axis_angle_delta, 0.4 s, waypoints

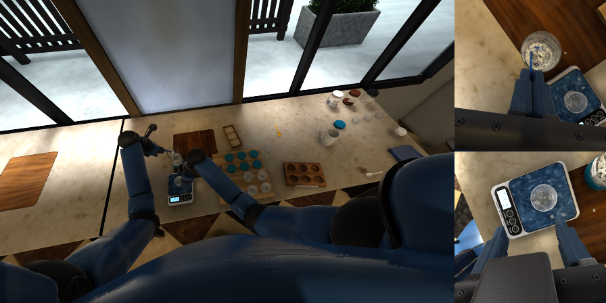R 460 140 159, 7 41 -91, 98 -17 0, 66. L 617 240 209, 36 -22 -91, -70 -71 -10, 6. Base. Head -10 57. Camera 98 -12 922, 53 -10 -84, -18 -98 0

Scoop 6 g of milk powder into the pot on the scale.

right position: 0.1 0.0 0.0; rotation: 0.67 -0.03 -0.74 0.3
left position: -0.3 -0.5 4.6; rotation: -0.76 -0.65 0.00 0.8; gripper: 0.0
base: 0.0 0.1 0.0
head: 0.0 -0.1
